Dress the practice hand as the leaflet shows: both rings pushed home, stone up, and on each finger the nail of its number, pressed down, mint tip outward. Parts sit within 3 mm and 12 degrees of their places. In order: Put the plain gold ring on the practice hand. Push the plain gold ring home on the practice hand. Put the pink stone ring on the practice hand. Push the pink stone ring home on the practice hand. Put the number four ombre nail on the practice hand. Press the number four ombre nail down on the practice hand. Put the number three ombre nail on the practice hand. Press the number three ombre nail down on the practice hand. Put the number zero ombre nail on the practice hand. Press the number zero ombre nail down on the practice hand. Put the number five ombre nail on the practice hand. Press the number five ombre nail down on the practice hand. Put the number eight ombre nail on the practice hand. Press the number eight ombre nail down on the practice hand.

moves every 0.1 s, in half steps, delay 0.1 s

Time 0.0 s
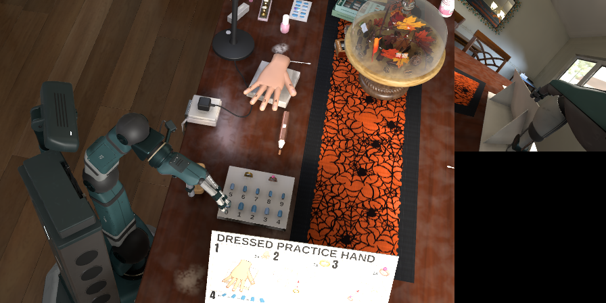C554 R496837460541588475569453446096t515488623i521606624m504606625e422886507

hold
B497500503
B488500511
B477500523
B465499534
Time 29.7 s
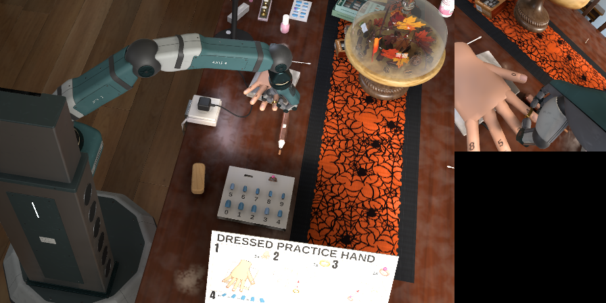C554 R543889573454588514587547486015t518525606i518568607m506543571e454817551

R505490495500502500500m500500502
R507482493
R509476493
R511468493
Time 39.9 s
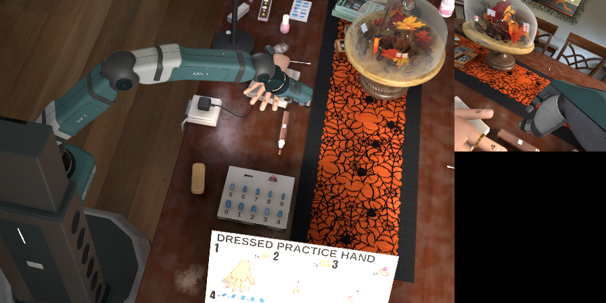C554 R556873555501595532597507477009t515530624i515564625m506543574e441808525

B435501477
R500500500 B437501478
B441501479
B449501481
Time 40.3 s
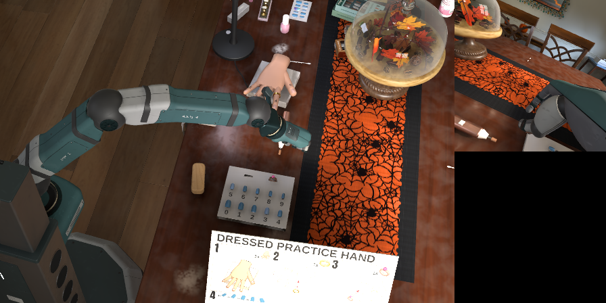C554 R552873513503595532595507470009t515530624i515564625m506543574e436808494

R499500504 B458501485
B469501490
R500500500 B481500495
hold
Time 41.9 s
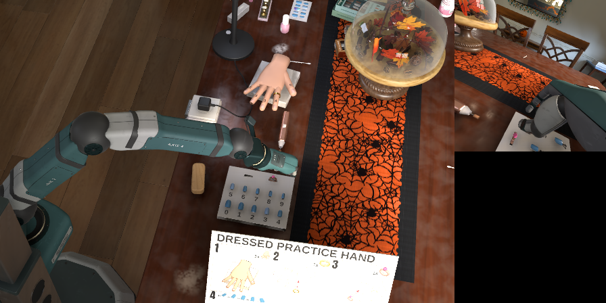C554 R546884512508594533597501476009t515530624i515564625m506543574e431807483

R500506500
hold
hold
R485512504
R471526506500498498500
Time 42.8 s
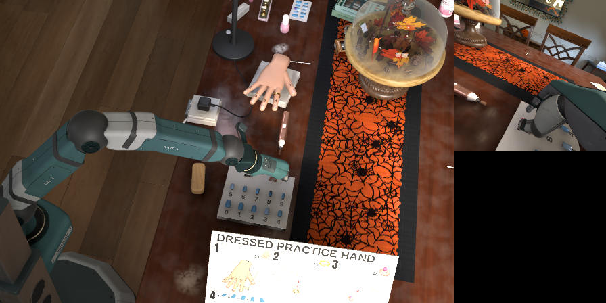C554 R541891513508594533597500477009t515530624i515564625m506543574e429806484

hold
R500502500
R500500500
hold
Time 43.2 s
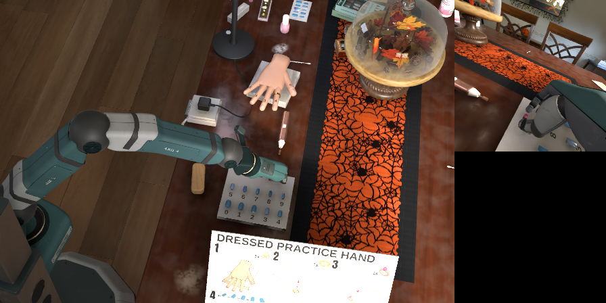C554 R541893513508594533597500477009t515530624i515564625m506543574e430807484

hold
R500500500
Rt500504500i500497500
hold
R500500500i500497500
Rt500503500i501496500
Rt500503500
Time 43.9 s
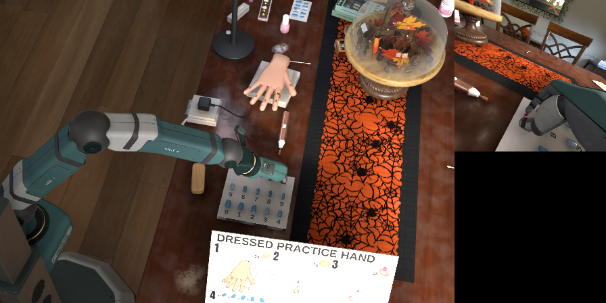C554 R541894513508594533597500477003t515534624i516560625m506543574e430807484

Ri501496500
Rt500503500i500496500
Rt500499500i499500500
Rt500501499i500499499m500500499
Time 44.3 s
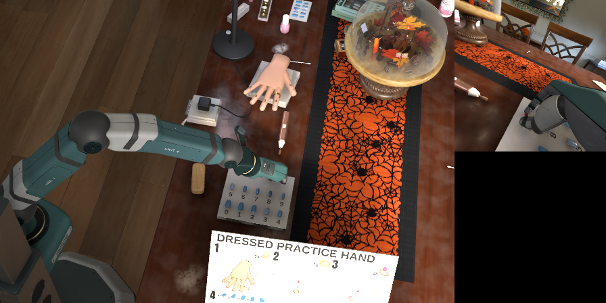C554 R541893513508594533597500477000t515535624i516558626m506543574e430807484

Rt500503499i500498499m500500498
R500496500m500500497
R500492500
R500488500m500500498
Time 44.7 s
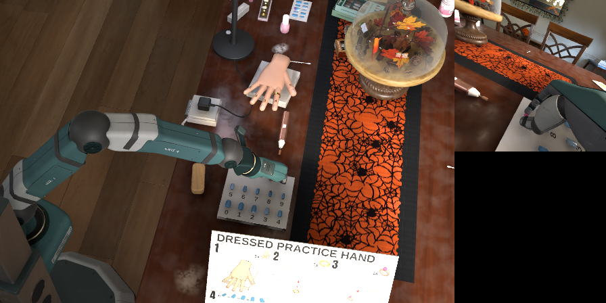C554 R541893513508594533597500477000t515536624i516558625m506544572e429806484

R500484500
R500482500t500502500
R500488500
hold
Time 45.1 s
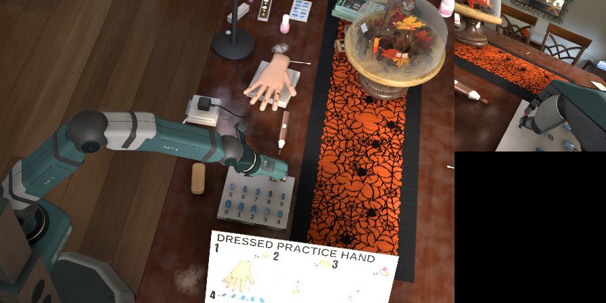C554 R541890513508594533597500477000t515536624i516558625m506544571e428805484

hold
R500486500
R500470500
R498454500
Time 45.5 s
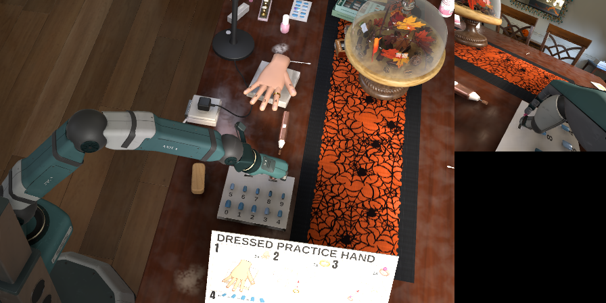C554 R541888513508594533597500477000t515536624i516558625m506544571e428805483

R495444495
R481438475500504502500
R464440453502508502500
R445462434502512502500
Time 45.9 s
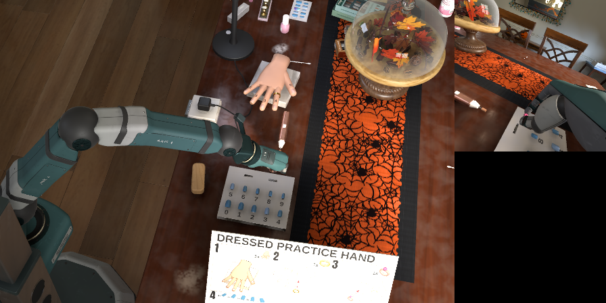C554 R537874508509594533596500474000t515536624i516558625m506544571e420799481

R434486424501514504500
R428498421501514504500
R424500421501514504500
R422500424501514504500
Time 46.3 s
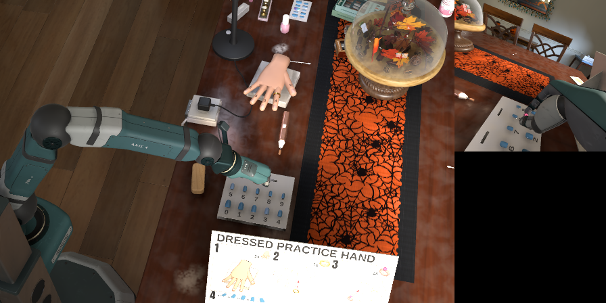C554 R522872492511594534593502463000t515536624i516558625m506544571e406791475

R419502426501516504500
R415502428501516504500
R413500431501516504500
R410500437501516504500
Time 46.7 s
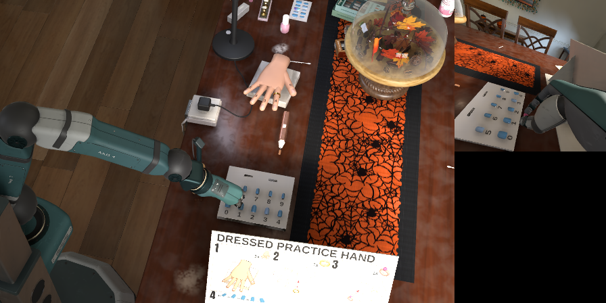C554 R504872477513593534588505452000t515536624i516558625m506544571e390786473

R409502441501516504500
R411502445501516504500
R416500452501514504500
R427500459499512504500
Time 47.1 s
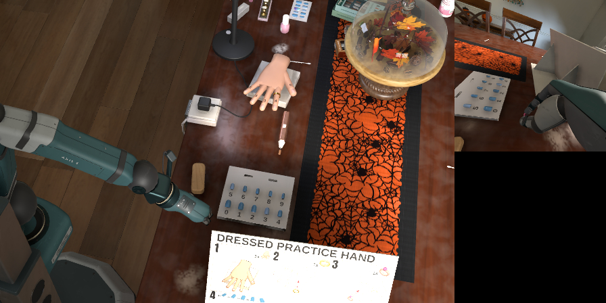C554 R485872467515593533582507443000t515536624i516558625m506544571e372784473

R436502467499510504500
R449502475501510504500
R460500482502508502500
R477500489500504502500
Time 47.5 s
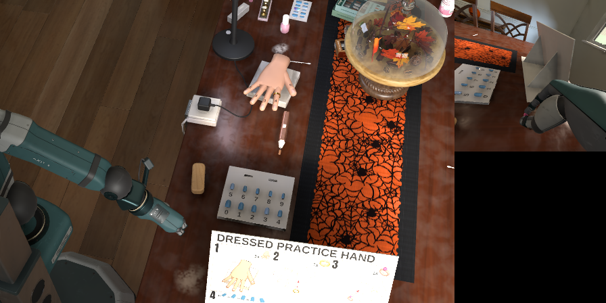C554 R474873462516593533577509437000t515536624i516558625m506544571e362785475

hold
hold
hold
hold
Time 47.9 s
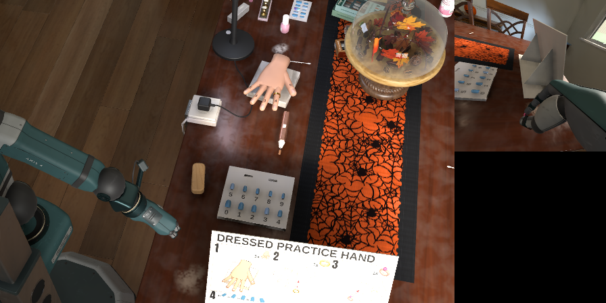C554 R473873461516593533577509437000t515536624i516558625m506544571e361785476

B504500502
B513500506
B523500511
B532500516
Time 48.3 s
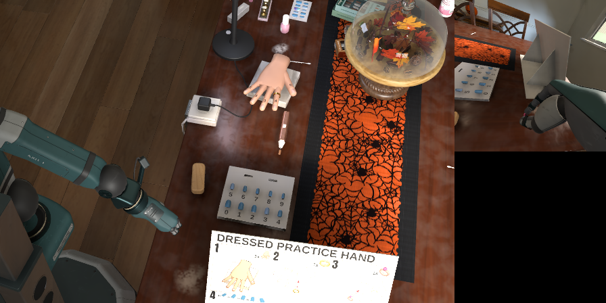C554 R474873467515593533578509438000t515536624i516558625m506544571e363785480

B539501520
B547501524
B554501525
R500500502 B560502527
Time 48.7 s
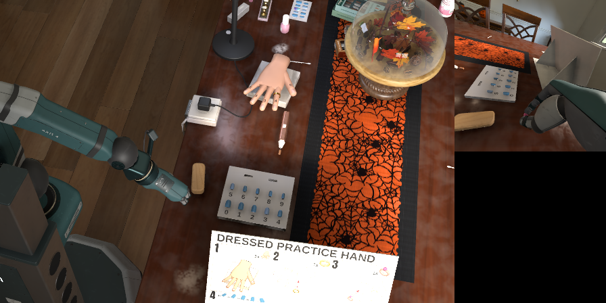C554 R479873492513593534581509443000t515536624i516558625m506544571e367785499

B564502530
B568502530
B570502530
B571502531
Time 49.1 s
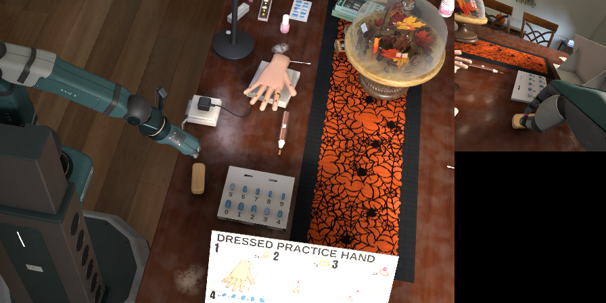C554 R484873530510593535586509451000t515536624i516558625m506544571e371785526

B570502531
B568502530
B566502529
B562502527
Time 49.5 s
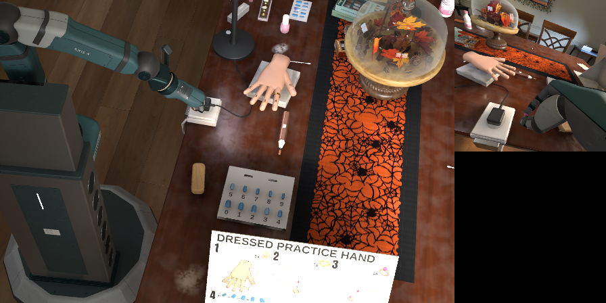C554 R485873573506593536591509460000t515536624i516558625m506544571e373785554

B555502524
B549501521
B542501517
R500500500 B533501515
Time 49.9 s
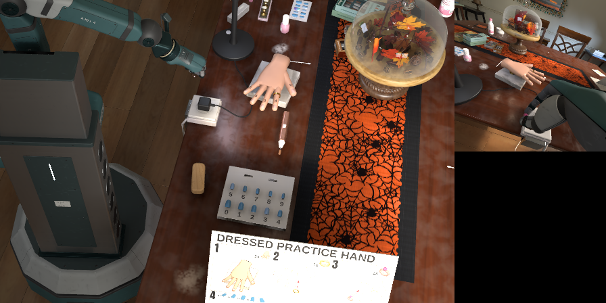C554 R483873600504593536593509465000t515536624i516558625m506544571e373785575

B524501511
B516500506
hold
hold
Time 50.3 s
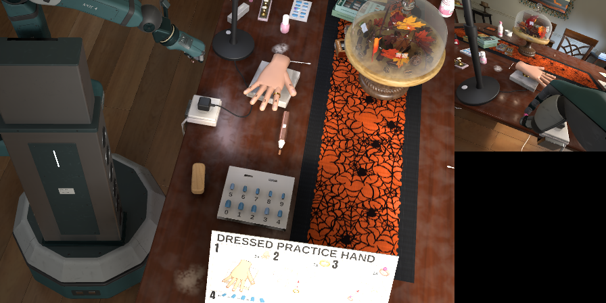C554 R482873607504593536594509467000t515536624i516558625m506544571e373785582

hold
R520500487500504498500 B501500500
R544500474500510498500
R562502458501514496500
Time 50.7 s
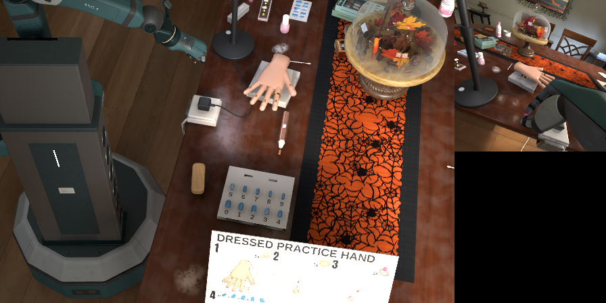C554 R488873603506593536592508463000t515536624i516558625m506544571e376785583

R571500443501516494500
R574500434499518494500
R577500428499518494500
R574500421499518494500
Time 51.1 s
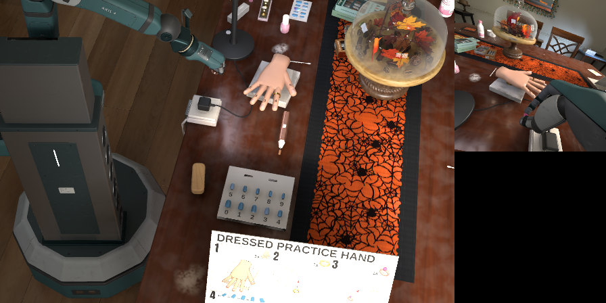C554 R505873590514593535587505451000t515536624i516558625m506544571e390785584

R568500417499518494500
R560500418499516494500
R553502423499516494500
R542504431499514496500
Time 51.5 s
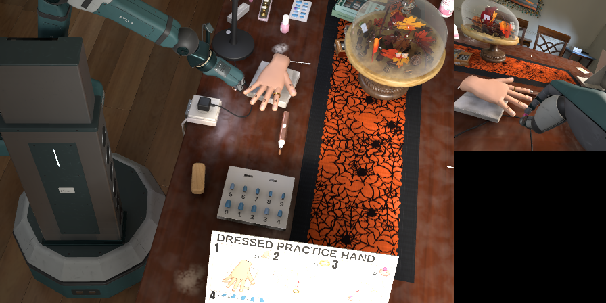C554 R517873574521592533581502441000t515536624i516558625m506544571e401786582

R533508440499510496500
R523516455499508496500
R514522470
R506516485
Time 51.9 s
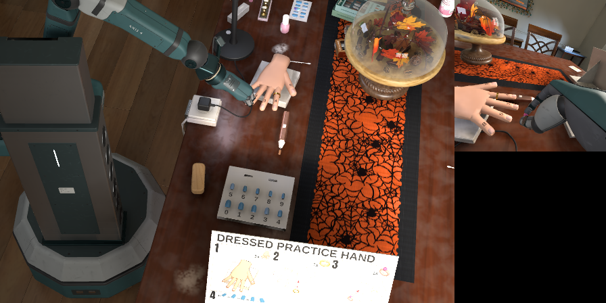C554 R522876567524592531578501438000t515536624i516558625m506544571e408788580

R501504492
hold
R500500498500500500500
R500502500
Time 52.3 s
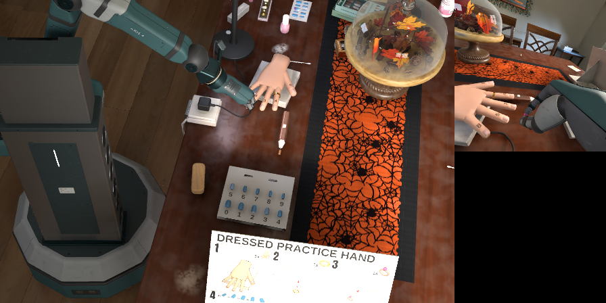C554 R522877566524592531578500438000t515536624i516558625m506544571e408788580

R501514506496496501500
R502526512494490501500
R506528517494488501500
R507522519496490501500
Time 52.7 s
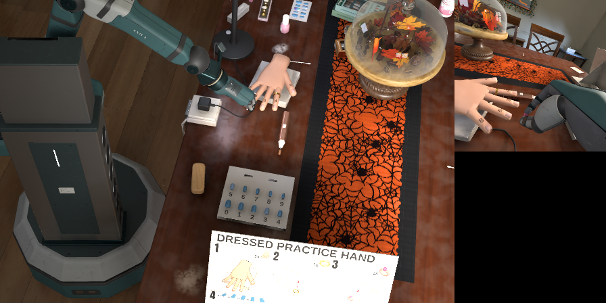C554 R523881568522593529582499442000t515536624i516558625m506544571e411789579

R510514518
R510504516
R505500511
R501500504500500500500
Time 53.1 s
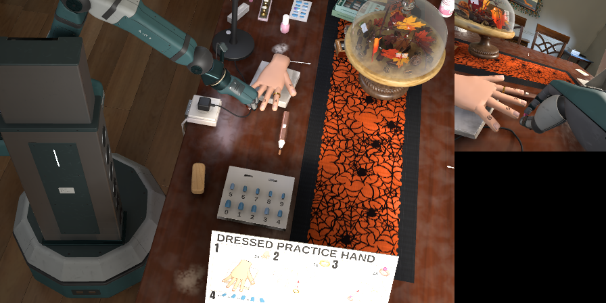C554 R524883571521593529583499444000t515536624i516558625m506544571e413789580

hold
hold
hold
R501498504500500500500
R505500509
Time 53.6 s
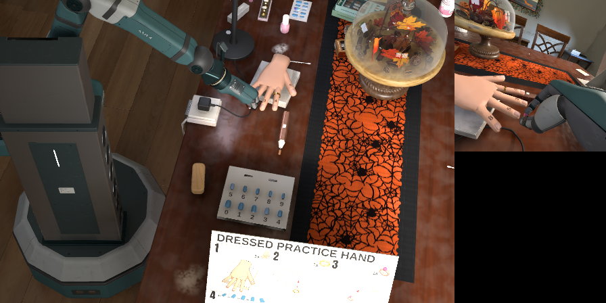C554 R524883571521593529583499445000t515536624i516558625m506544571e413789580

R507500511502500500500
R507500511
R507500511
R507500511500498498500
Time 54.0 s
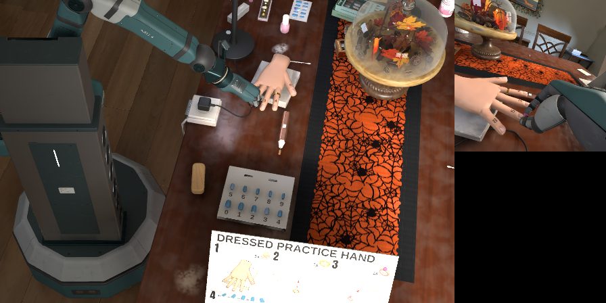C554 R526883573520593531583500445000t515536624i516558625m506544571e414790580

R507500511
R505500509502500500500
R505500509
R507500511502500500500
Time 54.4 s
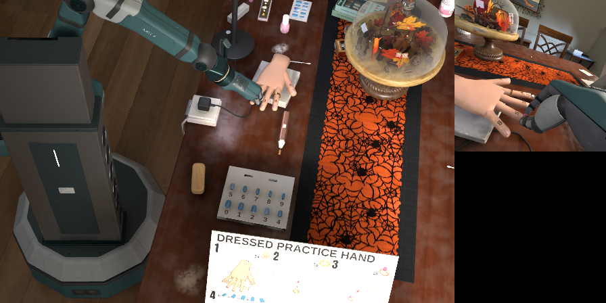C554 R527883575520593531584500445000t515536624i516558625m506544571e415790581

R507498511
R507500511
R505500511502500498500
R503500508
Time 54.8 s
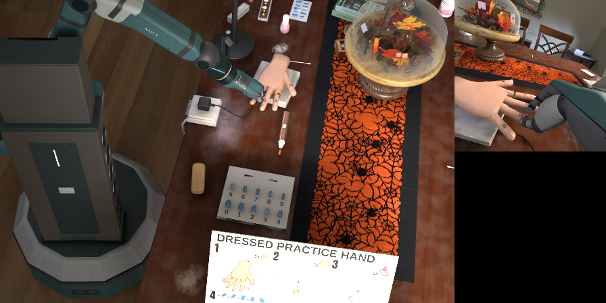C554 R528883578521592533584500445000t515536624i516558625m506544571e416790581

R501500504500500500500
hold
hold
R503500506500500500500
